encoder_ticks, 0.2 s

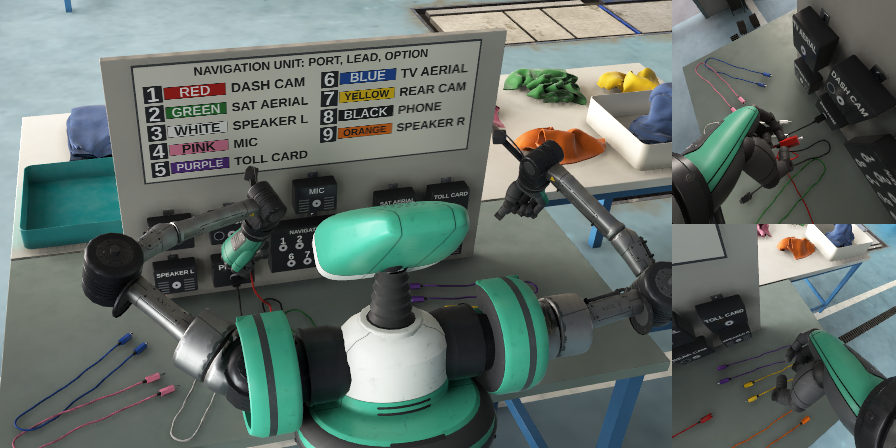R joints 122 91 -86 117 -97 91 -97, 459 -387 264, 11 40 -91, 62 -74 -26, 12, tips 17 28 106, 18 66 107, 6 43 75, -10 40 66, -21 39 60. L joints 127 48 -106 117 -93 92 -19, 499 148 196, 31 -41 -86, -9 -91 40, 0, tips 17 -35 105, 19 -57 107, 7 -45 62, -10 -43 56, -22 -42 51. Torso joints 204. Base. Camera -889 367 1272, 79 -23 -57, -25 -97 3
3432,3080,1069,3374,943,3085,945,12,17,28,106,18,66,107,6,43,75,-10,40,66,-21,39,60,3497,2591,847,3375,992,3091,1831,0,17,-35,105,19,-57,107,7,-45,62,-10,-43,56,-22,-42,51,204,0,0,2048

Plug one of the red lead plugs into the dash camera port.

3430,3079,1067,3371,941,3083,944,12,17,27,106,17,66,107,6,43,75,-10,41,65,-21,39,60,3483,2582,834,3303,988,3084,1831,0,21,-51,96,22,-42,98,7,-44,62,-11,-43,56,-21,-41,51,204,0,0,2048
